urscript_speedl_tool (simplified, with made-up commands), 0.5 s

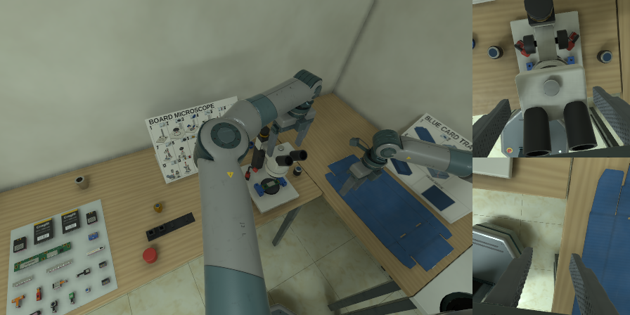R 498 740 479, 0 100 -1, 90 0 45, 53. L 223 613 565, 0 100 0, 89 -1 45, 116. Base. Camera 909, 6 77 64, 100 -8 0

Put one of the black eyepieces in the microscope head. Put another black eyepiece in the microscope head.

right: speedl(in_tool([0.241, -0.048, 0.068, 0.00, 0.00, 0.00]), a=5)
right: rq_move(150)
left: speedl(in_tool([0.087, -0.177, -0.031, 0.00, 0.00, 0.00]), a=5)
left: rq_move(104)
set_base([0.000, 0.000, 0.000])
